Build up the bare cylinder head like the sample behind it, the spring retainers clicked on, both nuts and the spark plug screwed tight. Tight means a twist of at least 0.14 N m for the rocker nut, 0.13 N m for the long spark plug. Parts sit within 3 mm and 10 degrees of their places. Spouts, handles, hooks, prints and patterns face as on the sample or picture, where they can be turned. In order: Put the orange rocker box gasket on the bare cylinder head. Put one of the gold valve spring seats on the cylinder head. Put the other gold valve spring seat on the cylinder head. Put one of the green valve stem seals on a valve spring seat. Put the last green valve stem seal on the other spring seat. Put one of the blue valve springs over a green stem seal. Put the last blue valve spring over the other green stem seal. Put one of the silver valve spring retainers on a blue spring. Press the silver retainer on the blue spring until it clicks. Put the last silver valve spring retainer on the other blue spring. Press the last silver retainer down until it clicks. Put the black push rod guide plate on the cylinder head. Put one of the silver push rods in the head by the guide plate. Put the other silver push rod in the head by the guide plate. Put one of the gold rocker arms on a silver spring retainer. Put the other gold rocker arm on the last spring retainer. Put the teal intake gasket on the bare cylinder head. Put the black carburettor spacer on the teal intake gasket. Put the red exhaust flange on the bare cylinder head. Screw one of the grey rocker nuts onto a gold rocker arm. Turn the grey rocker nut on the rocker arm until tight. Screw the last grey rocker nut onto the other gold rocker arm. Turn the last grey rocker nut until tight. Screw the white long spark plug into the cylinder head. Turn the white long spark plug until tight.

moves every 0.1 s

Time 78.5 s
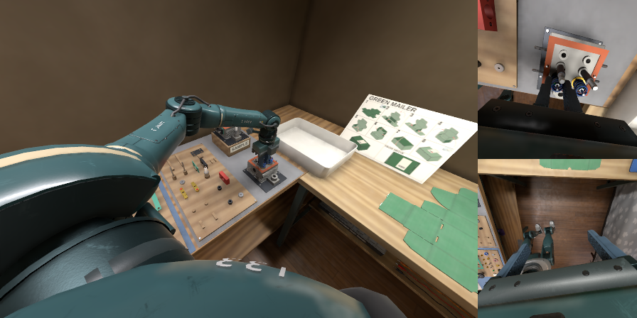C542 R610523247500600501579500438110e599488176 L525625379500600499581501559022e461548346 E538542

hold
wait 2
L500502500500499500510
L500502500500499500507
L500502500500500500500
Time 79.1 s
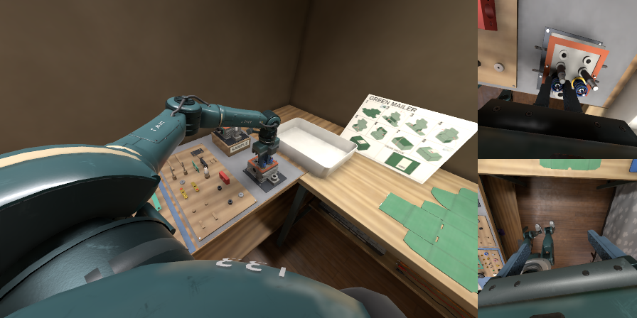C542 R610523247500600501579500438110e599488176 L525625379500600500580500559022e461548346 E538542

hold
hold
hold
hold
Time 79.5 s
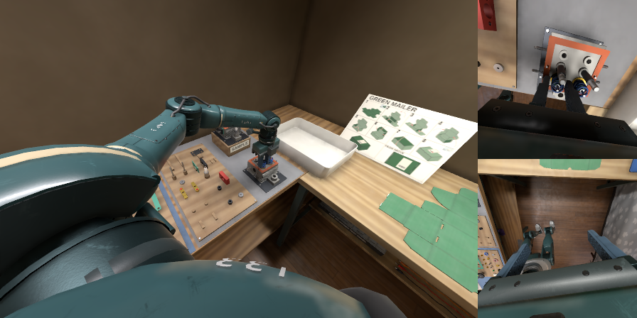C542 R610523247500600501579500438110e599487176 L525626379500600500581501559029e461548346 E538542

hold
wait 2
L500496501
L500491500
L500480500
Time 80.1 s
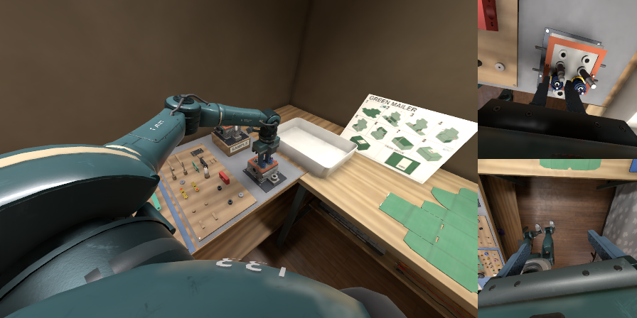C542 R610523247500600501579500438110e599487176 L525623379500600500581500559029e461548346 E538542

L500468500
L492464499500500500505
L476472496
L461487495
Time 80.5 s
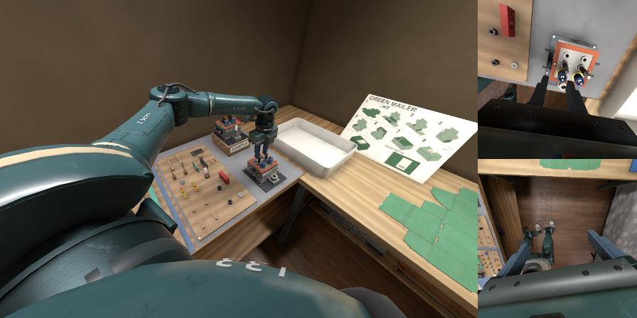C542 R610523247500600501579500438110e599487176 L521612378500600500581500559034e454542346 E538542

L452500495
L448509494
L447512494e453497490
L447512494e455497487
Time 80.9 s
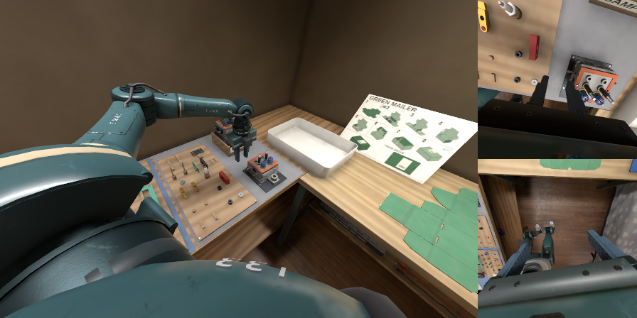C542 R610523247500600501579500438110e599488176 L498614376500600500581500559034e435541344 E538542

L447511494
L447512493
L448512494
L448511494
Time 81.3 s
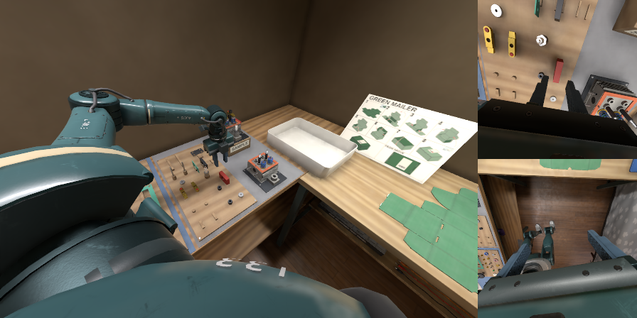C542 R610523247500600501579500438110e599487176 L476618373500600500581500559034e417541336 E538542

L448511494
L447512494
L448512494
L450516494
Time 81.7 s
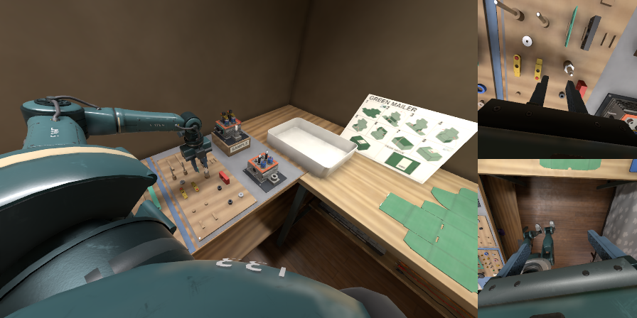C542 R610523247500600501579500438110e599487176 L456623371500600500581500559034e402541326 E538542

L453523495500500501500
L456528495
L462528496
L470522497
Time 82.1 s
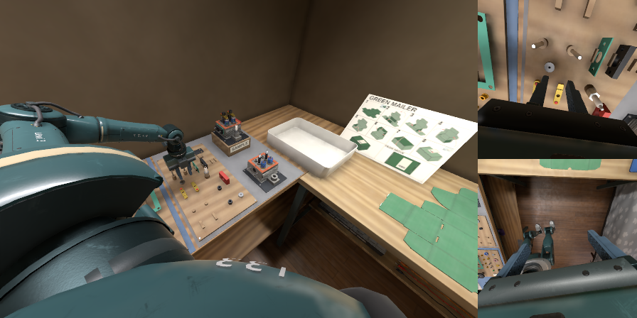C542 R610523247500600501579500438110e599487176 L438633369499600499581501559034e396541319 E538542

L479515498
L489508499
L496504500
L499501500
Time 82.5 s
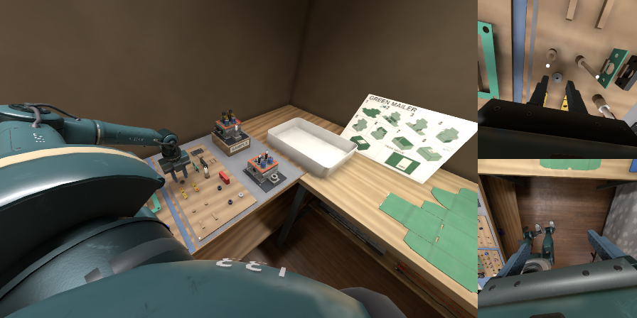C542 R610523247500600501579500438110e599487176 L432638368499600500581501559034e395541318 E538542

hold
hold
L501503500
L501507500
L501511500
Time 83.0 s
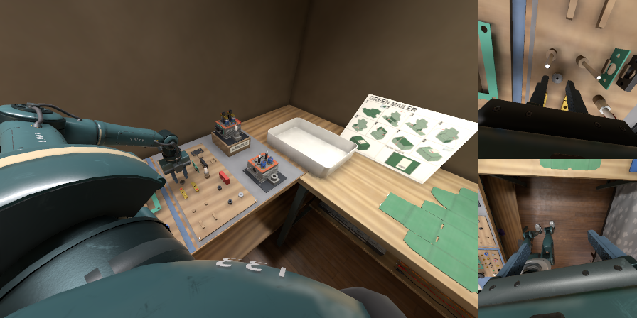C542 R610523247500600501579500438110e599487176 L432638368499600500581501559034e396541319 E538542

L500512500
L499511500
L500509500
hold
